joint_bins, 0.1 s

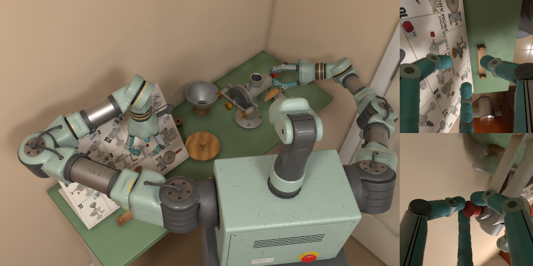R joints 64 33 -65 42 -55 76 -20, 681 -167 159, 29 92 -25, -94 32 9, 11, tips 0 -10 142, 16 6 144, -14 4 144. L joints 84 66 -74 132 -127 124 -99, 357 301 210, -1 0 -100, -52 -85 1, 45, tips 0 30 146, 26 -15 147, -26 -15 147. Torso joints 384. Base. Camera -398 221 1227, 61 -7 -79, -11 -99 0

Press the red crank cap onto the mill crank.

127 129 128 131 128 126 130 0 128 128 128 128 128 128 128 128 128 128 128 128 128 128 128 128 80 128 128 128 128 128 128 128 128 128 128 128 128 128
